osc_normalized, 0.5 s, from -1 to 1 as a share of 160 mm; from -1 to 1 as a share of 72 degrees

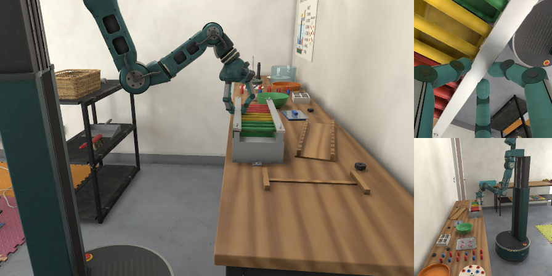R 485 -33 106, 2 -1 -100, -94 34 -2, 21, tips 0 -25 154, 14 8 150, -13 8 149. Base. Camera 159 -972 355, 23 92 -33, 97 -24 -1

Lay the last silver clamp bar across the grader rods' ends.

[-0.003, 0.001, -0.014, 0.003, 0.013, 0.000, 0.91, 0.000, -0.015, -0.001, 0.000, 0.000, 0.000, -0.009, 0.007, 0.006, 0.000, 0.000, 0.000]
